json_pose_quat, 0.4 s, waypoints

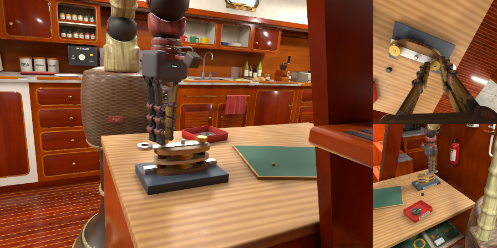R 689 195 118, 0 0 -100, 67 -74 0, 24. Base. Camera 1246 190 285, -96 10 -25, 9 99 6
{"arm": {"position": [0.689, 0.195, 0.118], "rotation": [0.000, -0.934, -0.358, 0.000], "gripper": 0.024}, "base": [0.000, 0.000, 0.000]}

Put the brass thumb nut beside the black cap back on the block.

{"arm": {"position": [0.688, 0.195, 0.117], "rotation": [-0.001, -0.967, -0.254, -0.001], "gripper": 0.034}}
